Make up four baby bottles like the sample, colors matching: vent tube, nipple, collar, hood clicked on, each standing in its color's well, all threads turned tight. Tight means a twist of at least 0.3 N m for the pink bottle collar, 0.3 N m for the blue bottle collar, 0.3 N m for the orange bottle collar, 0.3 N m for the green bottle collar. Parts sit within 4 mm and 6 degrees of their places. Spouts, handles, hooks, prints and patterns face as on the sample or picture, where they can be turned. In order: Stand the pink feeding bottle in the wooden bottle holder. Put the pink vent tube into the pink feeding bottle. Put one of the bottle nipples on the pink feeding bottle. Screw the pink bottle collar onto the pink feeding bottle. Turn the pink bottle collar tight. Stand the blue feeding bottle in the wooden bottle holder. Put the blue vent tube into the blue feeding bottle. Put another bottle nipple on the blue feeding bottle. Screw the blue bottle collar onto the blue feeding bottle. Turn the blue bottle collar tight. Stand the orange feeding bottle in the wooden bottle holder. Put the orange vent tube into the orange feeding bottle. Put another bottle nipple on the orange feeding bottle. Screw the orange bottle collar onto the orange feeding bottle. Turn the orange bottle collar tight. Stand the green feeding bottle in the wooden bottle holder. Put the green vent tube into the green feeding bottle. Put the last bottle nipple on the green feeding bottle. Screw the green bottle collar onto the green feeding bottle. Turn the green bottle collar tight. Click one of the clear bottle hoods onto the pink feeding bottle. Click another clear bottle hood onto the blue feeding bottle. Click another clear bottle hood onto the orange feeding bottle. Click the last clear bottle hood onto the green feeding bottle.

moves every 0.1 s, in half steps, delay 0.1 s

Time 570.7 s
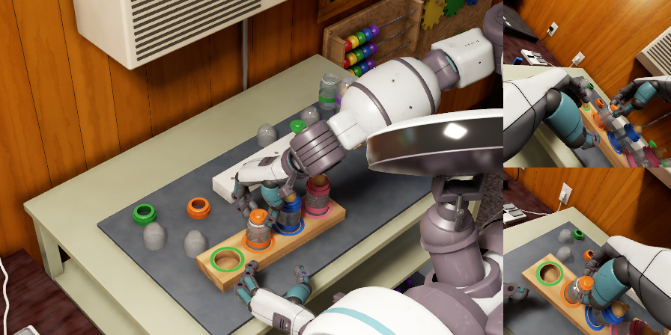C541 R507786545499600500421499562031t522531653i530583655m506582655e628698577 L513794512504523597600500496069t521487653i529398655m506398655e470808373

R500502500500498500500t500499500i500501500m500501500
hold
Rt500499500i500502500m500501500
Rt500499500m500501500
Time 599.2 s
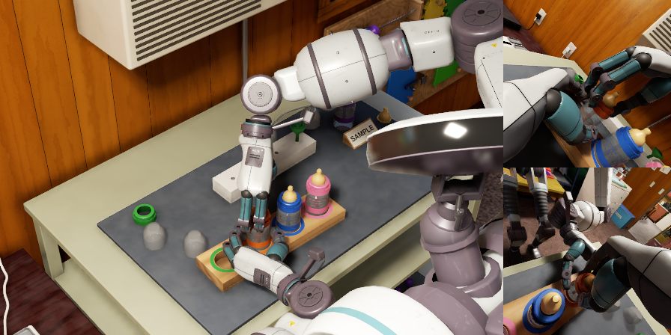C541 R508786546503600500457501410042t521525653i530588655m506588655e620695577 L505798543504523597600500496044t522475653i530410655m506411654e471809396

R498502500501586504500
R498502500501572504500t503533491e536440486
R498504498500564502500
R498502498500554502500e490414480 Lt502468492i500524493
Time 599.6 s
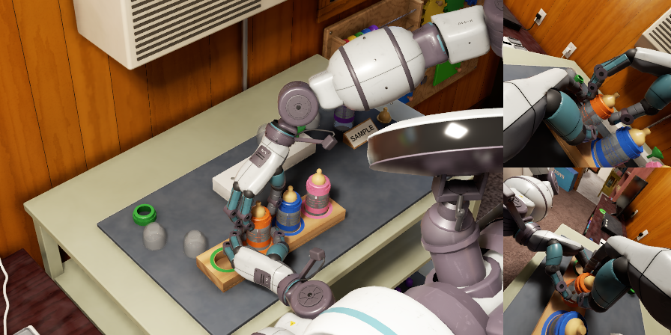C541 R507786545502600499414501449042t521525653i530587655m506588655e627682574 L505798543504523597600500496044t522475653i530410655m506411654e471809396

R498502500500542502500
R498502500500532502500
R500502500500528502500e466430476
R500502500500528502500e478456484
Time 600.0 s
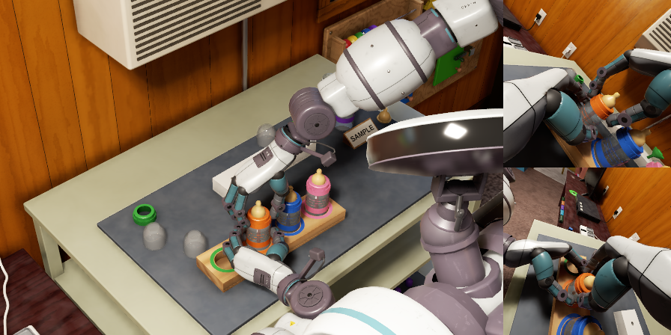C541 R507786545501600499403501477042t521525653i530587655m506588655e621666569 L505798543503523597600500496044t522476653i530411655m506411654e471809396

R500502500500528502500e506496499
R498502502502528502500e525542513
R498504502502534500500e550580526
R499502504502546500500e555606529
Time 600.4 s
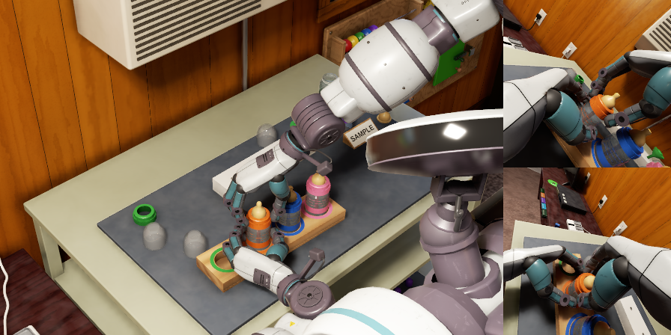C541 R507787545501600499400501497042t521525653i530587655m506588655e625671571 L505798543503523597600500496044t521476653i530411655m506411654e471809396

R499502504500558502500
R499502504503566504500
R497502505502578502500e474544512
R496502503502588502500
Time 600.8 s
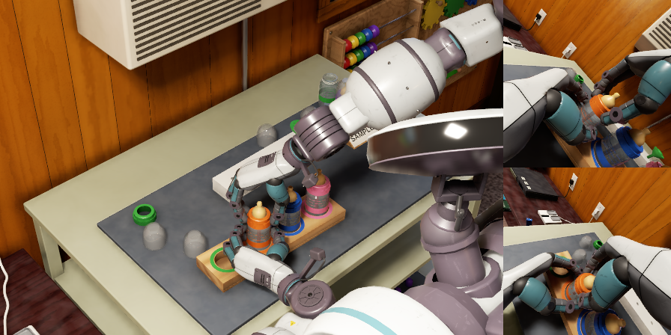C541 R507787545500600499408501538042t521525653i530587655m506588655e628686575 L505798543503523597600500496044t521476653i530411655m506411654e471809397

R496502503502596500500e414518508
R497502505504602499500e391508504
R498502502504592499500
R500502502504574499500t507534491i500479494m500489496e411508496
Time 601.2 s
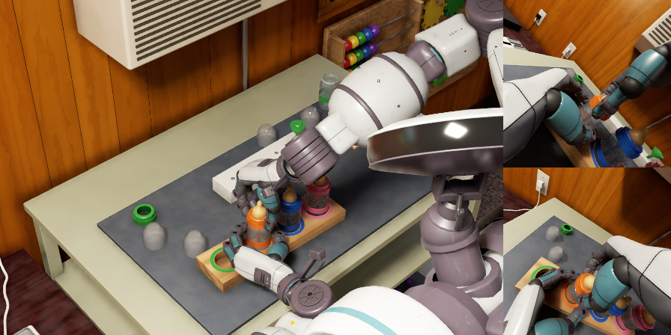C541 R507787546499600499453501588042t518525653i530586655m506588655e610689576 L505798543504523597600500496044t521476653i530411655m506411655e471809397

R501500504504560497500 Lt505468492i499523494
R501502504504552497500
R500502502504544497500t514533491i498481494m500488496
R502502502502538498500e458504494
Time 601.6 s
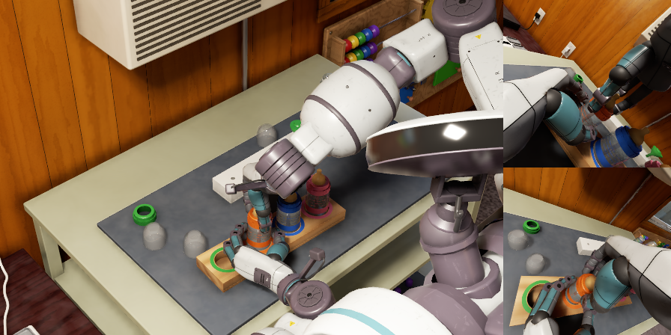C541 R506787546498600500491500600041t511526652i532585654m506590655e599691575 L505798543505522597600500495044t520475653i530411655m506410655e470809396

R502500502502526498500t520533492i497482495m500487496
R502500502502514498500t522534492
Rt524534492 Lt508469493i499524493m500515495
Rt525534491
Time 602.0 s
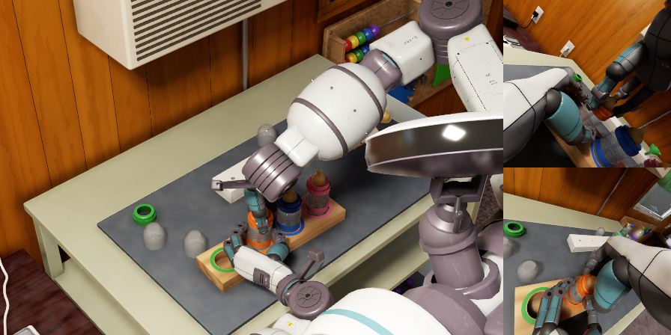C541 R506787546499600501503499600041t509526652i532584654m506589655e596691574 L505798543506522597600500494044t519475652i530411655m506409656e469809396

Rt520530494i498485496m500489497 Lt507474494i499521494m500513495
Rt509513499i499494499m500495499 Lt503489498i499509498m500506498
R502502502500504498500t499500500i499500500m499500500 Lt499500500i500499500m500499500
Rt500499500i499501500m500501500 Lt500501500
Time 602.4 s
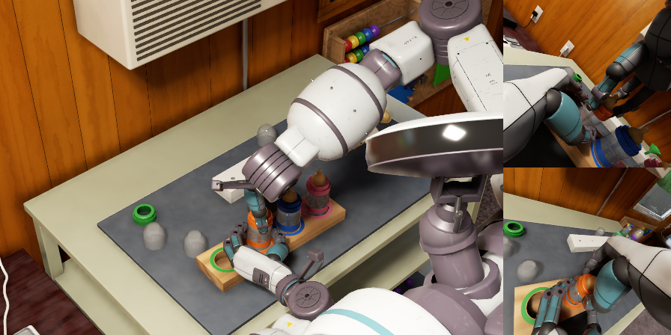C541 R507786546499600501503499600042t508524652i532585655m506590655e596691574 L505798543506522597600500494046t519476652i530410655m506409656e469809396

R502502502 Li500499500m500499500
Rt502500500i500501500m500501500 Li500499500m500499500
Rt502498500i500502500m500502500 Lt500501500i500497500m500498500
Rt504495501i500508500m500506500 Lt500504500i500493499m500494499
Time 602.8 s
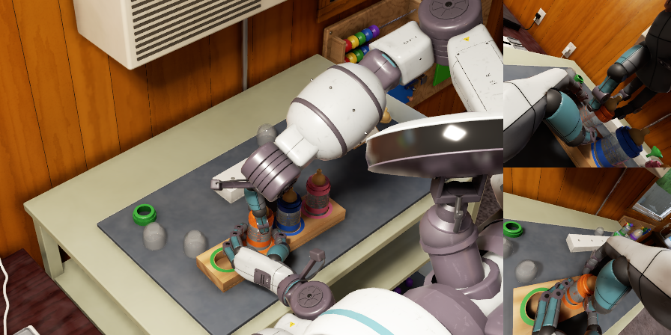C541 R507787547499600501504499600046t508523652i532586655m506592655e596691574 L505798542504523597600500496050t519479652i530408655m506407656e471809396

R500500500t509493501i499514500m500509499 Lt501508500i500491499m500492499
R500474502500502500500t509492501i498516499m500510499 L500496480t502511500i500491499m500492499
R501442506t507492501i498512500m500510500 L498488451t502506500i500495500e490490459
R509420523t504493500i499507500m500508500 L494484424t501501501e480484435
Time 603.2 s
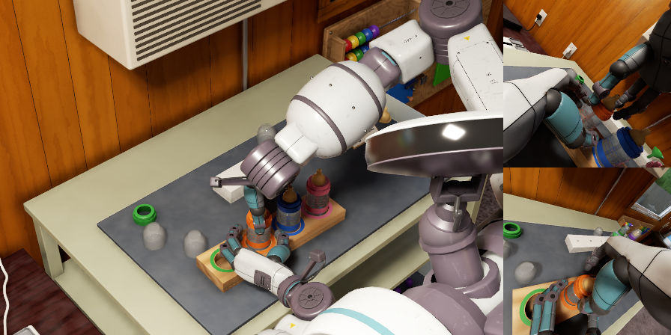C541 R507781547500600501505499600069t518514653i530603654m506604654e597688574 L505797538504523597600500496070t521488653i530398654m506398655e470809393

R518416545t503495500m500503500 L489484408e475480419
R528436574500498500500 L484490403e473478410
R534462593 L480492406e472470406
R540488604500496500500 L479494406e472464404
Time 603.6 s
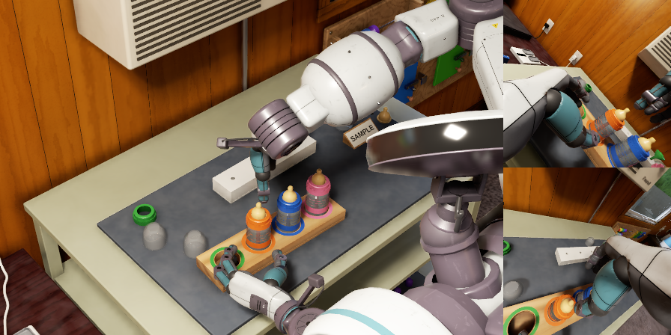C541 R512768560499600501504499600077t521509653i530606654m506607654e612682574 L502794519503523597600500496069t521487653i530398654m506397655e464804375

R538500606 L477496407e471456402
R538506606 L476498413e475456409
R538508606502498500500 L479496427e478458423
R540510606502496500500 L486498454e488472451
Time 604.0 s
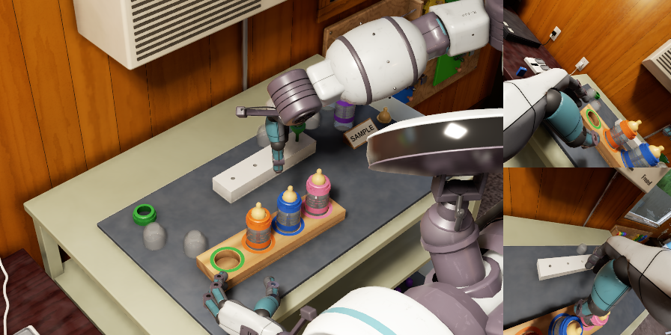C541 R520769582500600500502500600077t521509653i530606654m506607654e628685574 L497794501504523597600500496069t521487654i530398654m506397655e459795356

R538510606 L494498483e496488480
R539510608 Le500500498
R538510606500498500500
R538508604500496500500e546518495
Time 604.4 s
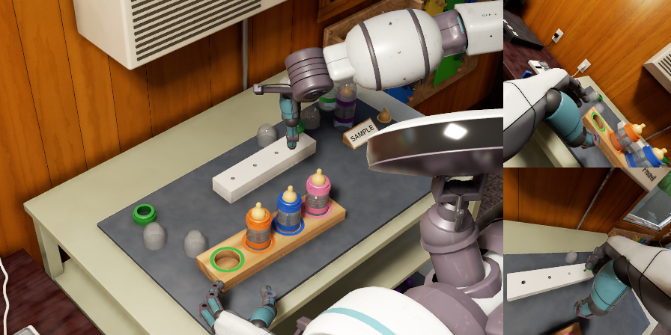C541 R528771605500600500500500600077t521509653i530606654m506607654e639688574 L497793499504523597600500496069t521487654i530398654m506397655e458793354

R540508604502496502500e536514495
R540508604e529508494
R538510606502498502500e522512497 Le500502500
R538510606e516516499
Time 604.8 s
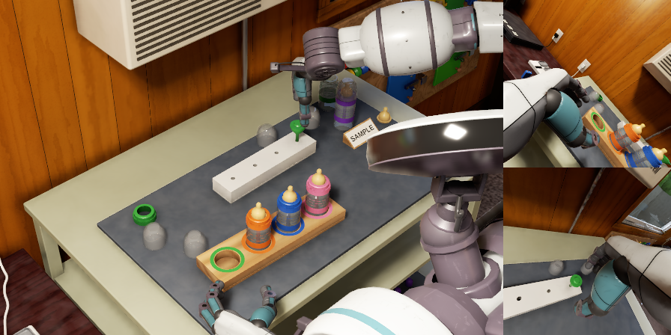C541 R536773626500600500498500600077t521509653i530606654m506607654e645691573 L497794499504523597600500496069t521487654i530398654m506397655e458794354

R536506607502498502500e508512500
R538512604500498500500e504516501
R538508604502496502500e498510502
R538510604
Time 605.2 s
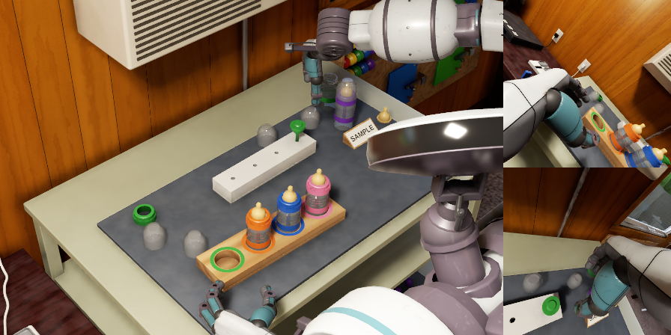C541 R544774648500600499496501600077t521509653i530606654m506607654e646694573 L497793499504523597600500496069t521487654i530398654m506397655e459793353

R536510605502498502500
R536514605500498500500
R536520603502498500500e471518508
R530532588502498500500e469516508
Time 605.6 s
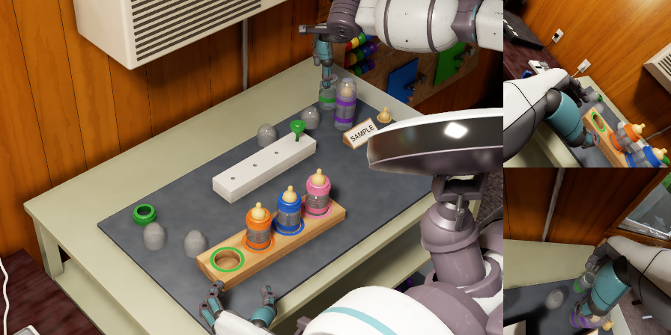C541 R552777670500600499494501600077t521509653i530606654m506607654e642697574 L497793499503523597600500496069t521487654i530398654m506397655e459793354

R522540565502498502500
R512530538
R503516514
hold
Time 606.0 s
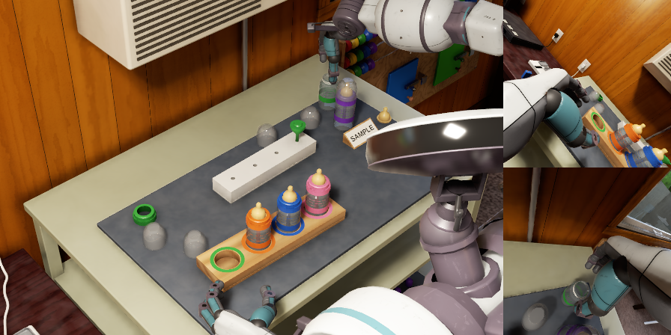C541 R555783680499600500493500600077t521509653i530606654m506607654e638700575 L497793499504523597600500496069t521487654i530398654m506397655e459793354

R495500497502500500500
R498502498t500502500i500498500m500499500
R500522498t500506500i500495500m500495500
R501548496i500494500
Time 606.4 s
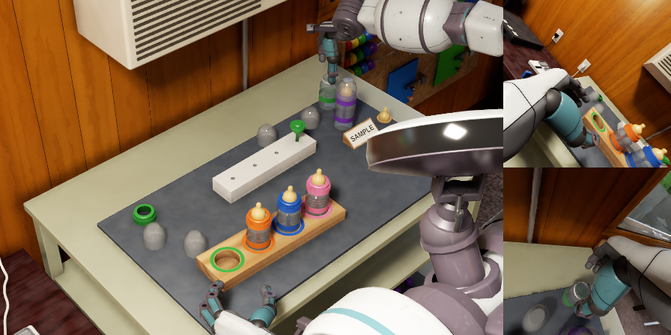C541 R555786679500600501493499600070t521513653i530603654m506604654e638701575 L497793499504522597600500496069t521487654i530398654m506397655e459793354

R501562496t500505500i500495500m500495500
R500558498t500504500i500495500m500495500e490518502
R500542500t500504500i500495500m500495500
R498524500t500504500i500495500m500495500
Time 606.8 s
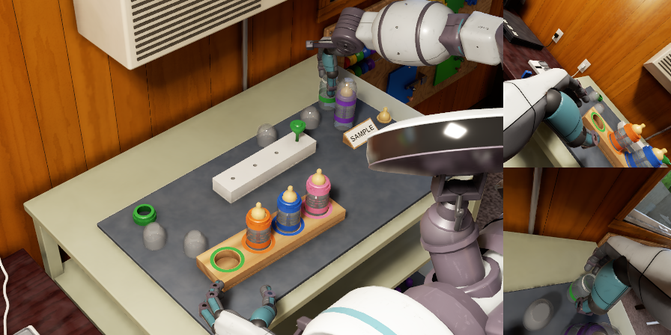C541 R555795679500600501493499600060t521517653i530597654m506599655e636705576 L497793499503523597600500496069t521487654i530398654m506397655e459793354

Rt500504500i500495500m500495500
R500502500t500504500i500495500m500495500
Rt500504500i500495500m500495500
Rt500504500i500495500m500495500
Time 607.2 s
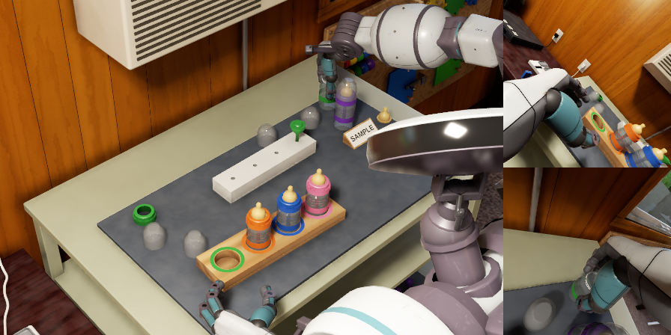C541 R555797679500600501493499600049t521522653i530591654m506593655e635706576 L497793499504523597600500496069t521487654i530398654m506397655e459793353

Rt500504500i500496500m500495500
R500498500t500499500i500495500m500495500
R500474498500496500500t500502500i500499500m500499500
R497444495500494500500t500506499i500499499m500500499
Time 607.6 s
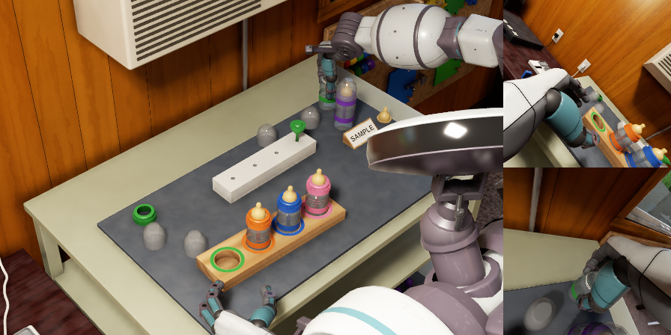C541 R555796679500600501492499600046t521521653i530587655m506589655e636705576 L497794499504523597600500496069t521487654i530398654m506397655e459793353

R489418478500490500500e529460492
R480412455500486500500t500507499i500497499m500498499
R469420431500484500500t500505500i500496500m500497500
R464438416498484500500
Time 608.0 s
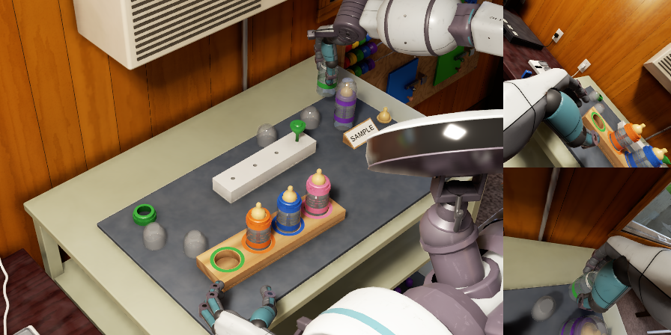C541 R551779670499600501483499599045t521524653i530588654m506590654e644698574 L497793499504522597600500496069t521487654i530398654m506397655e458794354

R458460407498484498500e531478490
R455472403498484498500e525482491
R452478398498484500500e521482492
R456484397498486500500e519486492
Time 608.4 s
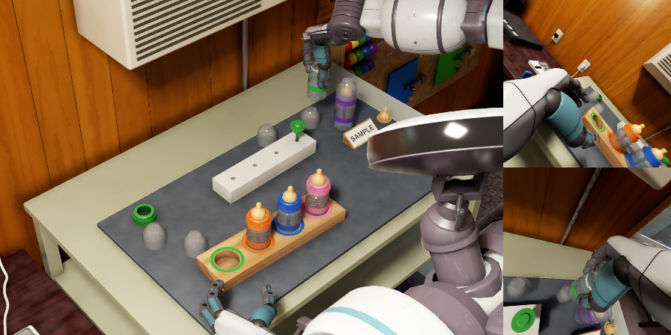C541 R542772650500600501472499596044t521523653i530588655m506590655e650694572 L497794499504523597600500496069t521487654i530398654m506397655e459793353

R454478397498484500500
R454482397498484498500
R452480398498484500500
R454482397498484500500e496484499
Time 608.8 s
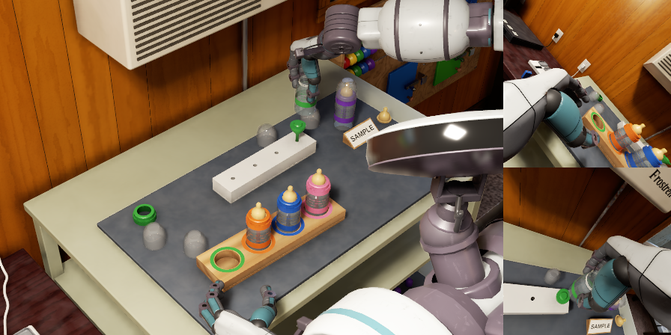C541 R533768629499600501462499592044t521523653i530588655m506590655e652693571 L497793499504522597600500496069t521487654i530398654m506397655e458794354

R455482399498484498500
R455478399498484498500
R454480397498484500500e484484501
R455480399498484500500
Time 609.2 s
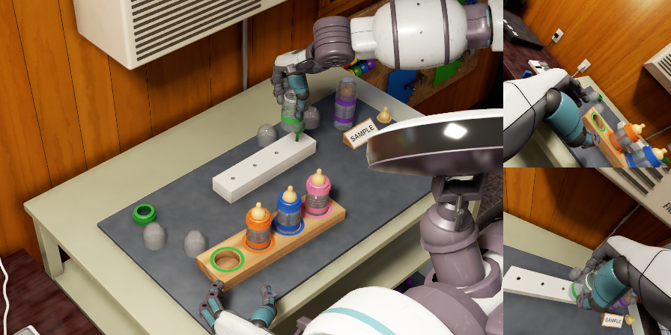C541 R524764608499600501452499588044t521523653i530588655m506590655e650689571 L497793499504522597600500496069t521487654i530398654m506397655e459794354

R455480399498484500500
R455480399498486500500e466482505
R455480399498486500500e464480505
R455478399500484500500e460476504
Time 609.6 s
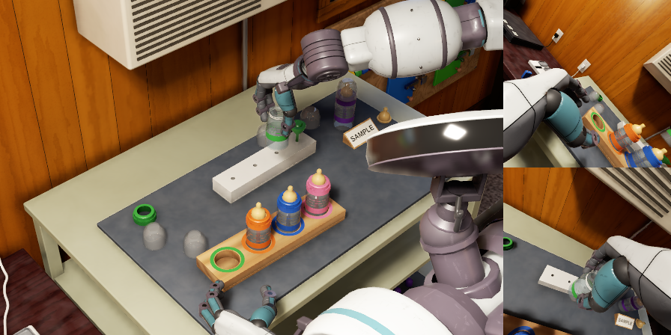C541 R515759587499600500443499582044t521523653i530588655m506590655e644685572 L497793499503522597600500496069t521487654i530398654m506397655e459793354

R455482399498484498500e454478505
R455480399498484498500e450476504
R455480399498484500500e447476503
R454482397500484500500e446476503
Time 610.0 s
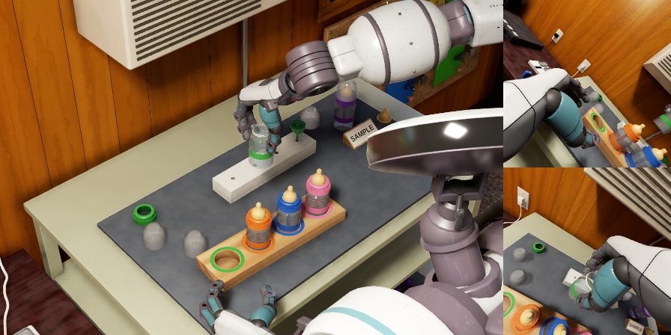C541 R505755566500600500434500575044t521523653i530588655m506590655e634680573 L497794499503523597600500496069t521487654i530398654m506397655e459793354

R455480399500484500500e439474500
R455484399498484500500e436474499
R457502401498484500500e433484500
R458522405498484500500e427496501
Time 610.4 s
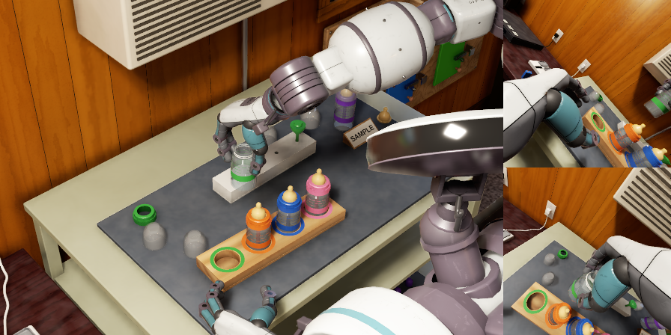C541 R496753545499600500426499567044t521523653i530588655m506590655e620675573 L497793499503522597600500496069t521487654i530398654m506397655e459793354

R466556423500484500500e431514504
R475582446500486500500e445536509
R488604470498486500500e466554513
R496610489498484500500e482562514
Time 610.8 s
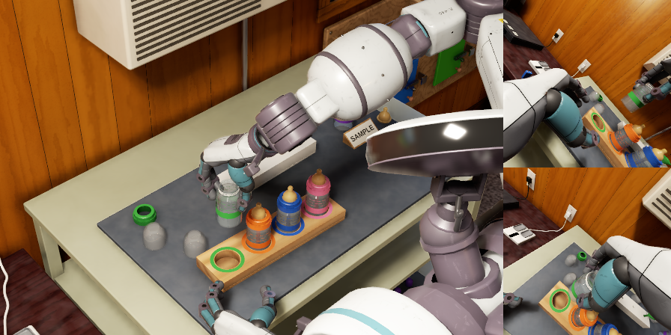C541 R490768533500600500419500558044t521523653i530588655m506590655e607681574 L497793499503523597600500496069t521487654i530398654m506397655e459793354

R502602498498486500500e495562513
R502586500500488502500e498554511
R500556500500492502500t501506499
R500524500
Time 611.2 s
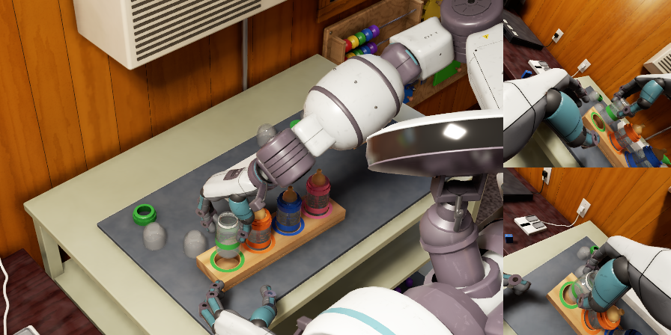C541 R491786532500600500414500551044t521523653i530588655m506590655e606692576 L497794499504523597600500496069t521487654i530398654m506397655e458794354

hold
hold
R500510498
R497520496
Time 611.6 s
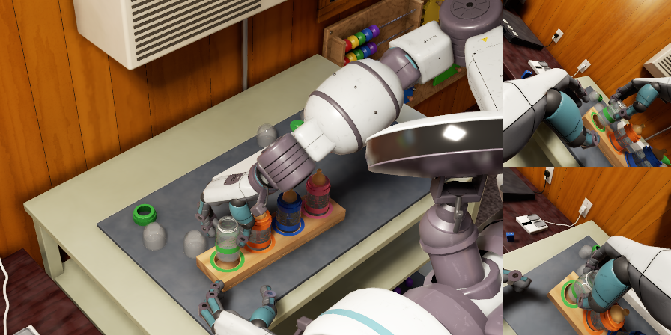C541 R490786532499600500414500551044t522524653i530588655m506590655e606693576 L497793499504522597600500496069t521487654i530398654m506397655e458794354

R497526496
R500526498
R502526500
R502526500e492512500
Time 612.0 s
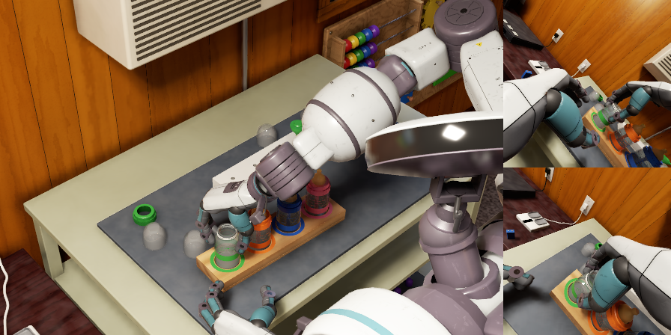C541 R490792532500600500414500551044t522524653i530588655m506590655e605697576 L497793499504523597600500496069t521487654i530398654m506397655e458794354

R500520500 Le502496500
R498510500
R500504500
hold
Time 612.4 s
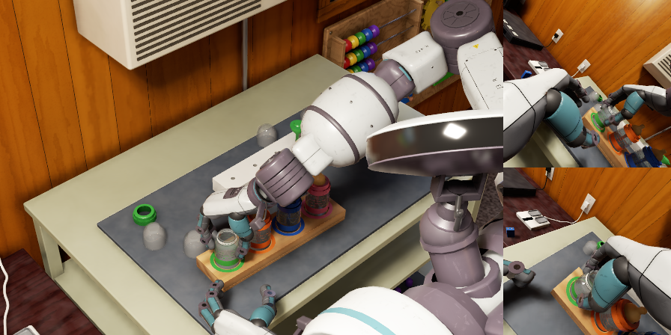C541 R490795532500600500414500551044t522524653i530588655m506590655e603698576 L497793499504523597600500496069t521487654i530398654m506397655e459793353

hold
hold
R500500500500502500500t500504500i499498500
Rt500501500i500499500m500499500
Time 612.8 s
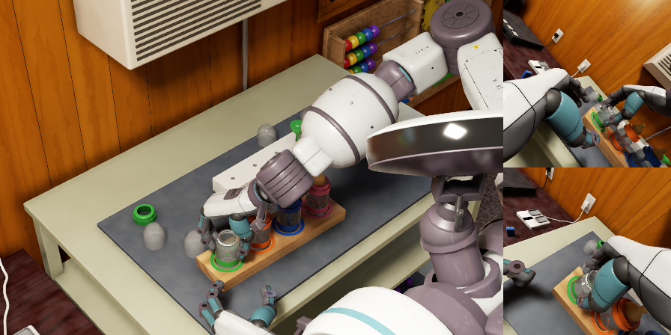C541 R490795532500600500414500551044t522524653i530588655m506590655e603698576 L497793499504523597600500496069t521487654i530398654m506397655e459794354

R500500500500502500500t500499500i501500500m500501500
Ri500501500
Rt500499500i500501500m500501500
R500494500t500499500i500502500m500501500
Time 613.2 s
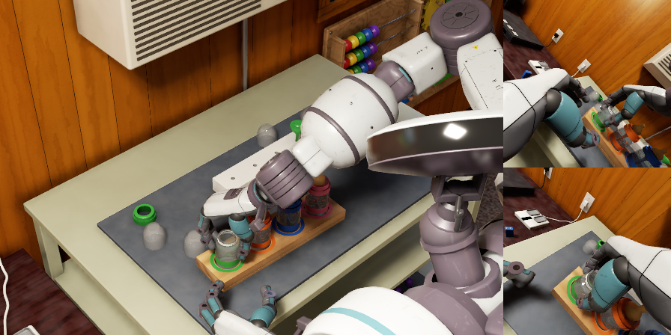C541 R490795532500600500415500552047t521522653i530589655m506591655e603698576 L497793499504523597600500496069t521487654i530398654m506397655e459793354

R500470500t500497500i500503500m500503500
R500438502t500494500i500508500m500507500
R501410506500504500500t500495500i500508500m500507500e519448494
R505400513500510500500t500498500e523436491
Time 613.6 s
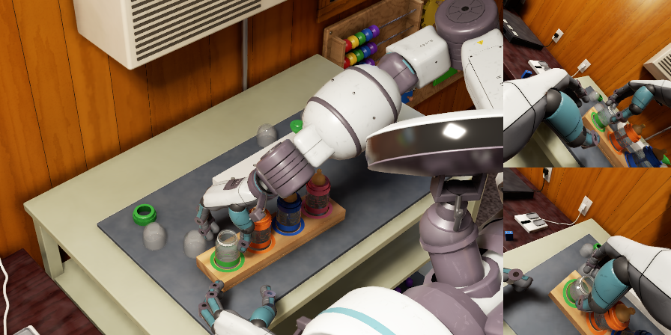C541 R490781533499600500416499554060t521517653i530597655m506598655e606692576 L497793499504522597600500496069t521487654i530398654m506397655e459793353

R514406536500514500500e539444492
R525422560500516498500i499501500e558456494
R536452583500516498500e567482496
R540482594500514500500e573500499
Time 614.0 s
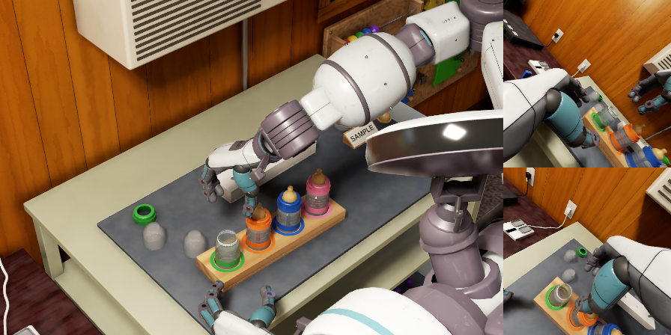C541 R495768543499600500421500562061t521517653i530598655m506599655e617683575 L497793499504522597600500496069t521487654i530398654m506397655e459793353

R543506599500514500500e571512499
R543514599500514500500e567516498
R543520599500516500500e561520498
R543522599500516500500e556518496
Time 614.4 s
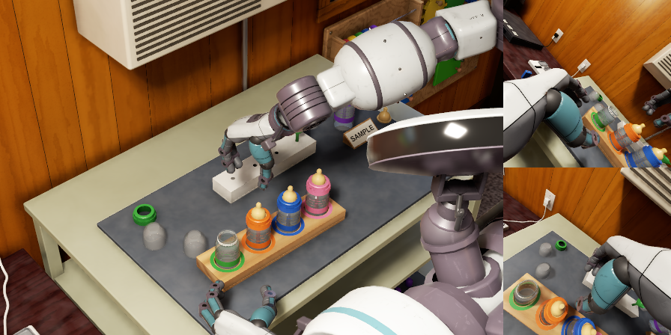C541 R504770564499600499428500570061t521517653i529599655m506599655e631686574 L497793499504523597600500496069t521487654i530398654m506397655e459793353

R543522599502514500500
R541520600502514500500
R541522600500514500500e542520495
R541520600500516500500e536514495
